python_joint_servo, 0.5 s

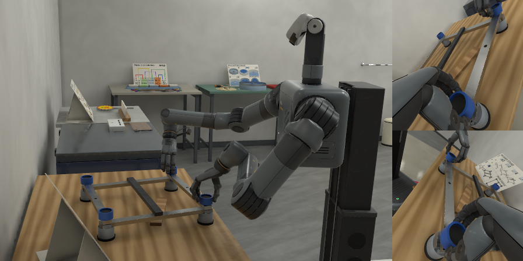R joints 33 50 -7 51 85 -99 -101, 533 -485 102, 1 1 -100, 2 100 1, 46, tips 17 16 124, 26 78 125, 6 78 125, -15 72 121. L joints 36 15 -82 111 0 -88 79, 376 -138 101, 0 0 -100, -96 29 0, 45, tips 17 -16 123, 26 -77 124, 6 -77 125, -15 -70 121. Torso joints 735. Base. Camera 402 1437 712, 1 -98 -22, -100 -2 3
right.servo_j([0.571, 0.881, -0.117, 0.892, 1.476, -1.735, -1.770])
right.gripper.move(0.046)
right.move_thumb(0.017, 0.016, 0.124)
right.move_index(0.026, 0.078, 0.125)
right.move_middle(0.006, 0.078, 0.125)
right.move_ring(-0.015, 0.072, 0.121)
left.servo_j([0.635, 0.269, -1.438, 1.930, 0.007, -1.543, 1.380])
left.gripper.move(0.045)
left.move_thumb(0.017, -0.016, 0.123)
left.move_index(0.026, -0.077, 0.124)
left.move_middle(0.006, -0.077, 0.125)
left.move_ring(-0.015, -0.070, 0.121)
torso.move(0.735)
base.move(0.000, 0.000, 0.000)

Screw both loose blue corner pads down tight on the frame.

right.servo_j([0.268, 0.882, 0.060, 1.253, 1.442, -1.432, -1.232])
right.gripper.move(0.031)
right.move_thumb(0.018, 0.025, 0.123)
right.move_index(0.026, 0.073, 0.124)
right.move_middle(0.006, 0.076, 0.124)
left.servo_j([0.812, 0.493, -1.476, 2.012, 0.354, -1.045, 0.853])
left.gripper.move(0.030)
left.move_thumb(0.018, -0.024, 0.122)
left.move_index(0.026, -0.071, 0.124)
left.move_middle(0.006, -0.072, 0.124)
torso.move(0.737)
